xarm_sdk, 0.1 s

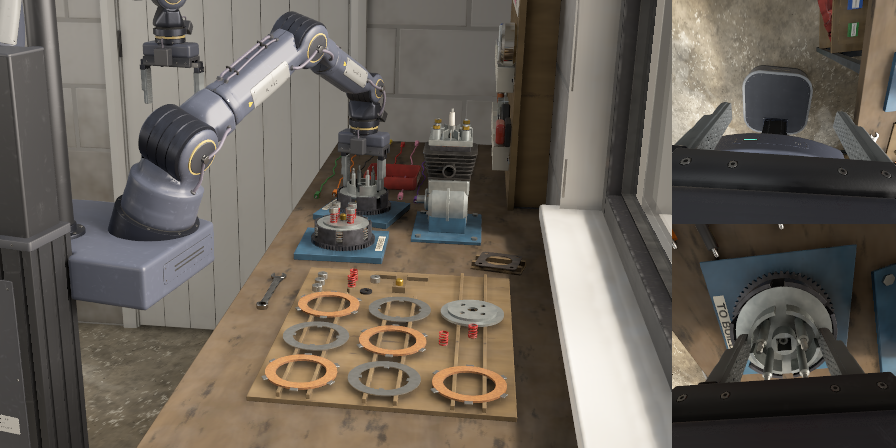R 615 -373 77, 0 0 -100, -7 -100 0, 73. L 377 -20 291, 0 0 -100, 0 -100 0, 110. Base. Camera -1390 -1011 668, 90 31 -31, 33 -94 0
right.set_servo_cartesian([614.8, -373.4, 77.4, -179.9, -0.2, -4.0])
right.set_gripper_position(562)
left.set_servo_cartesian([377.1, -20.2, 291.5, -179.9, 0.1, 0.0])
left.set_gripper_position(850)
base.move(0.0, 0.0, 0.0)

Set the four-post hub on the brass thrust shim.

right.set_servo_cartesian([614.4, -373.1, 71.9, -179.9, -0.2, -4.0])
right.set_gripper_position(485)
left.set_servo_cartesian([376.9, -20.1, 291.6, -180.0, 0.1, 0.0])
base.move(-0.1, -0.1, 0.0)
